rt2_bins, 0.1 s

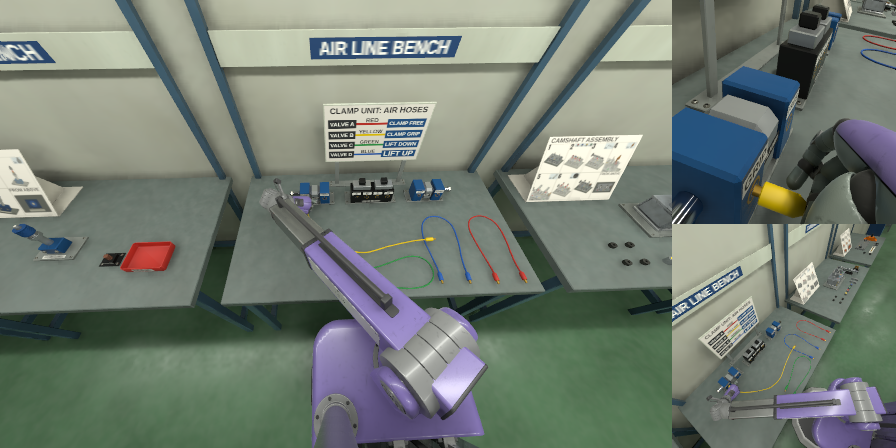R 707 281 36, 48 0 -88, 0 -100 0, 14, tips 17 25 104, 17 71 106, 6 36 86, -8 32 78, -18 32 70. Base. Camera 28 169 855, 57 -3 -82, -5 -100 0

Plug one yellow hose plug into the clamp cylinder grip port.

0 128 128 128 128 128 128 220 128 128 128 128 126 128 128 128 128 128 128 128 128 128 128 128 128 128
